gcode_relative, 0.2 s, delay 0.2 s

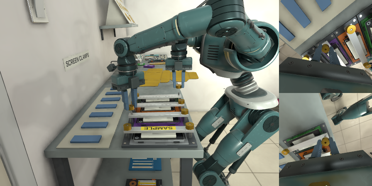R 297 109 87, -1 -1 -100, -96 27 0, 25. L 515 273 75, 0 0 -100, -83 -56 0, 24. Base. Camera 487 897 343, -1 -94 -34, -100 4 -7

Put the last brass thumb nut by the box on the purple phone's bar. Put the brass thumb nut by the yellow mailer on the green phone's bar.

T1 G91 G1 X0.0 Y0.0 Z0.0 A0.0 B0.0 C0.0 S13.4
T2 G91 G1 X0.0 Y0.0 Z0.0 A0.0 B0.0 C0.0 S13.5
